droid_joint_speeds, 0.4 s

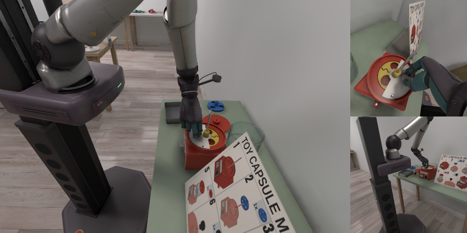R joints 6 60 44 114 92 -75 -4, 443 87 859, 13 3 -99, 22 -98 0, 6, tips 15 36 124, 24 57 127, 6 57 125, -10 40 61, -21 40 55. Torso joints 744. Base. Camera 454 -388 1293, -15 77 -61, 98 22 3

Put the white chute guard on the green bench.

[0.04, -0.06, 0.05, 0.02, 0.04, -0.03, -0.04, 1.00, 0.000, 0.000, 0.000, 0.000, 0.000, 0.000, 0.000, 0.000, 0.000, 0.000, 0.002, -0.009, -0.001, 0.003, -0.005, -0.002, 0.000, 0.000, 0.000]
